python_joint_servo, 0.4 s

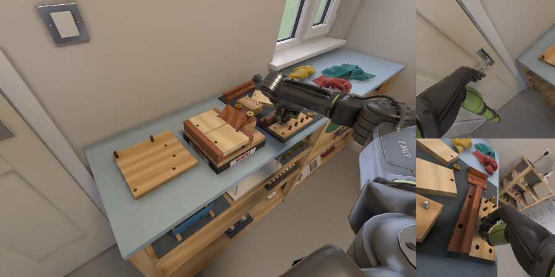R joints 80 63 -87 73 48 -91 102, 504 -579 41, -1 -6 -100, 0 -100 6, 3, tips 15 39 124, 23 56 125, 6 57 125, -10 41 62, -22 40 56. L joints 109 64 -72 102 83 -93 36, 480 327 318, 0 0 -100, -100 0 0, 96, tips 15 12 123, 21 -106 124, 4 -106 125, -13 -107 122, -28 -104 102. Torso joints 340. Base. Camera 96 -38 513, 65 -33 -69, -45 -89 0
right.servo_j([1.389, 1.097, -1.518, 1.268, 0.831, -1.591, 1.785])
right.gripper.move(0.003)
right.move_thumb(0.015, 0.039, 0.124)
right.move_index(0.023, 0.056, 0.125)
right.move_middle(0.006, 0.057, 0.125)
right.move_ring(-0.010, 0.041, 0.062)
right.move_little(-0.022, 0.040, 0.056)
left.servo_j([1.897, 1.126, -1.250, 1.777, 1.443, -1.628, 0.625])
left.gripper.move(0.096)
left.move_thumb(0.015, 0.012, 0.123)
left.move_index(0.021, -0.106, 0.124)
left.move_middle(0.004, -0.106, 0.125)
left.move_ring(-0.013, -0.107, 0.122)
left.move_little(-0.028, -0.104, 0.102)
torso.move(0.340)
base.move(0.000, 0.000, 0.000)

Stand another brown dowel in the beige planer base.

right.servo_j([1.437, 1.116, -1.492, 1.320, 0.829, -1.645, 1.732])
right.gripper.move(0.000)
right.move_thumb(0.015, 0.043, 0.123)
right.move_index(0.023, 0.055, 0.125)
right.move_middle(0.006, 0.056, 0.124)
right.move_ring(-0.010, 0.041, 0.061)
right.move_little(-0.021, 0.040, 0.055)
